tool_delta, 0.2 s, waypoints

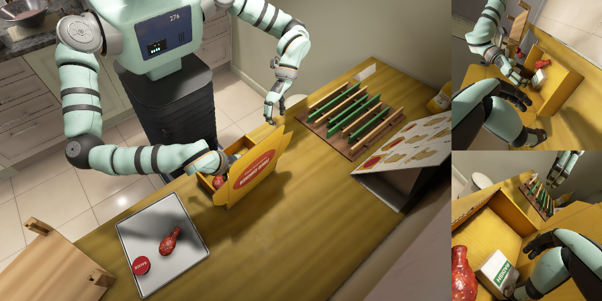R 16 628 348, 11 99 -6, 87 -6 48, 54, tips 13 6 105, 18 72 105, 3 72 105. L 143 551 510, 23 94 -25, 69 3 72, 40, tips 13 -13 104, 18 -65 105, 4 -65 106. Base. Camera 1445, -2 82 57, 100 3 0

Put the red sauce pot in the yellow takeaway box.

R494470473502498504501t500500500i500500500m500500500 L500500500500500500499t499500500i500500500m500500500 B500500500
